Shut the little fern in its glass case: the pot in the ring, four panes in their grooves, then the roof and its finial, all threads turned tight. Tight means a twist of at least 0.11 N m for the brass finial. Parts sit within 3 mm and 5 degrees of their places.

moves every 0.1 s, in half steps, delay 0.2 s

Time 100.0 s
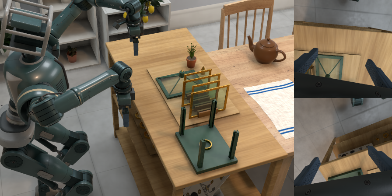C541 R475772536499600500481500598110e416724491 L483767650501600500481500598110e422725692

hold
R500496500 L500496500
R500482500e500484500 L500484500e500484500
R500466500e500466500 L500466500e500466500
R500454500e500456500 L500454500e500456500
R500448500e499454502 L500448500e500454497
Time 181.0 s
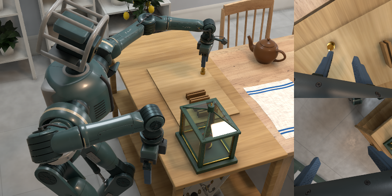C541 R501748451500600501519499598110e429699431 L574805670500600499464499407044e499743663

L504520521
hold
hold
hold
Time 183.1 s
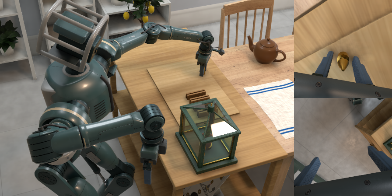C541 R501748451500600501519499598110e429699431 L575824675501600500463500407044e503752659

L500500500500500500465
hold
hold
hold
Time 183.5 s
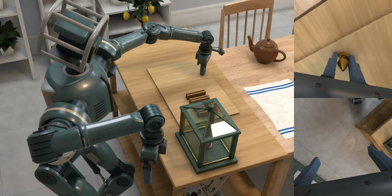C541 R501748451500600501519499598110e429699431 L575824675501600500463500407025e503752659

hold
L500484500
L501468498
Re502500501 L499458486500498500500e494472508
L497454469500496500500
L494448447500492500500
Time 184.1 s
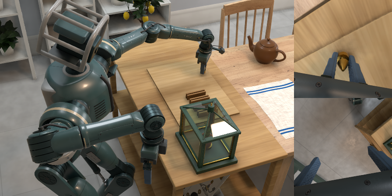C541 R501748451500600501519500598110e429699431 L575821675501600500463500407025e502751660

L492446427499484502500
L493444417500476500500
L494444412500470500500
L492448411499464502500
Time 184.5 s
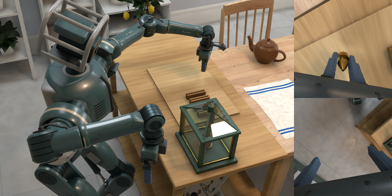C541 R501748451500600501519500598110e429699431 L573810664501600500470500405025e499744663

L492450411499462502500
L492450411500464500500
L492450411500464500500
L492450411499464502500
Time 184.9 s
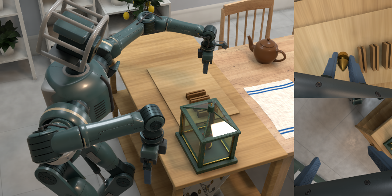C541 R501748451500600501519500598110e429699431 L572799645501600500495500400025e498740663

L492450411499462502500e523468472
L492452411500462500500
L492452411500464500500
L492452411500464500500
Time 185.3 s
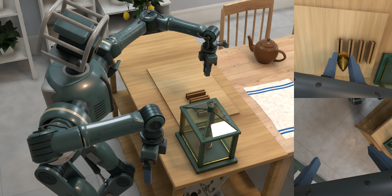C541 R501748451500600501519500598110e429699431 L570788625500600500522500402025e502734658

L492452411500462500500
L493452410500462500500
L492454411500464500500
L493454410500464500500
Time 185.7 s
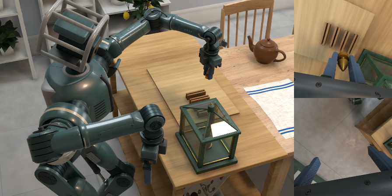C541 R501748451500600501519500598110e429699431 L568776603501600500551500414025e509727647

L493454410500464500500
L492456408498464499500e518464437
L492456408498462499500
L492458408500462500500
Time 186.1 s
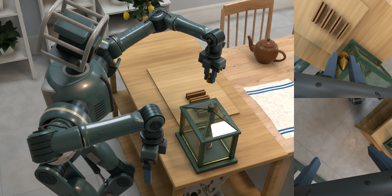C541 R501748451500600501519500598110e429699431 L566767585500600501570500429025e513722638

L492460406500464500500
L492464406500468500500
L492470406498472499500
L492482411498480499500
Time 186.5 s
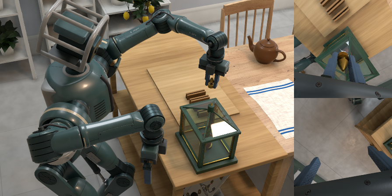C541 R501748451500600501519500598110e429699431 L564757562500600500589500454025e517714617

L494494425500488500500
L496508451500494500500
L499518476
L499514494
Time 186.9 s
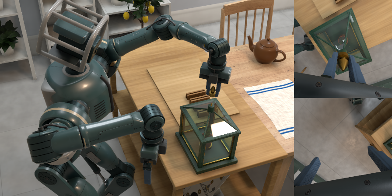C541 R501748450500600501519500598110e429699431 L563753546500600500594500466025e518713604

L500506500
L500500500
hold
hold
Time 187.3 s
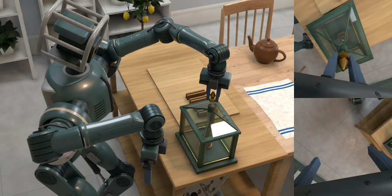C541 R501748451500600501519500598110e429699431 L563756543500600500594500467025e518714602

L500504500
L500508500
L500510500
L499510502
L497512500499500502500
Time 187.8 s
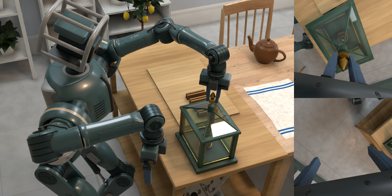C541 R501748451500600501519499598110e429699431 L563758542501600500594499467025e518714602

L498512499
L500510500
L500510500
L500510500
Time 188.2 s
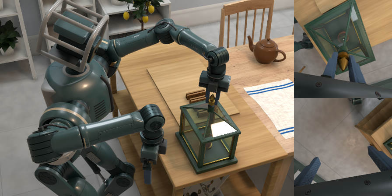C541 R501748451500600501519499598110e429699431 L562760542500600499594500467025e519715603

L500508500
L500504500
hold
hold
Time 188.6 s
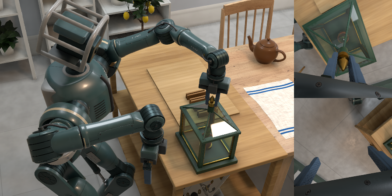C541 R501748451500600501519499598110e429699431 L562762542500600499594500467025e519716604

L500502500500526500500
L500502500500556500500
L500502500500582500500
L502502501500598500500
L502502501500604500500
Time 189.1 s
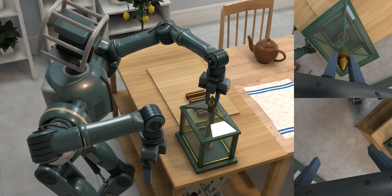C541 R501748451500600501519499598110e429699431 L562762542500600499581500441024e520717604

L502502501500606500500
L501502498498608499500
L501502498498608499500e502504501
L501502498500606500500
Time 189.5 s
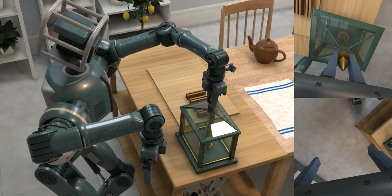C541 R501748450500600501519499598110e429699431 L562762543500600500525500403024e520719604

L501502498500606500500
L501502498498608499500
L501502498500608500500
L501502498500606500500
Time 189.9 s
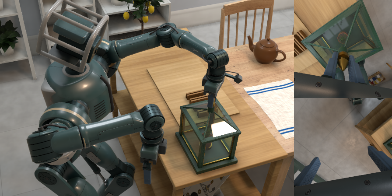C541 R501748451500600501519499598110e429699431 L562762543500600500439500421024e521721604

L498502499500606500500
L498502499500608500500
L498502499500608500500
L498502499500608500500
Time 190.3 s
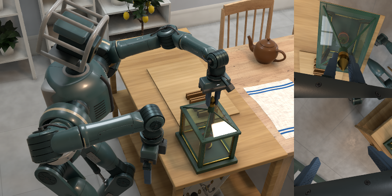C541 R501748451500600501519499598110e429699431 L562762543501600500401500490024e522723604

L498502499500608500500
L500502500500606500500
L500502500500606500500
L500502500500608500500
